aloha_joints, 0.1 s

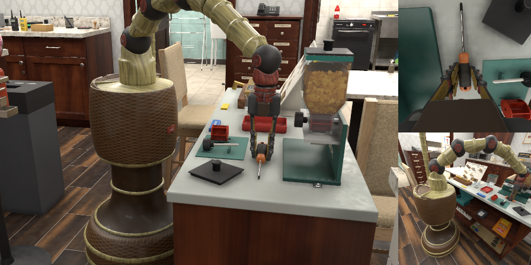R joints 25 49 19 51 0 60 48, 735 -329 785, 0 0 -100, -96 -30 0, 30. Torso joints 117. Base. Camera 1109 -1416 1241, -45 83 -33, 88 48 0
[0.438, 0.856, 0.340, 0.897, 0.002, 1.041, 0.832, 0.23, 0.117, 0.000, 0.000, 0.000]

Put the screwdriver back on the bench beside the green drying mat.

[0.440, 0.860, 0.337, 0.893, 0.007, 1.048, 0.828, 0.35, 0.117, 0.000, 0.000, 0.000]
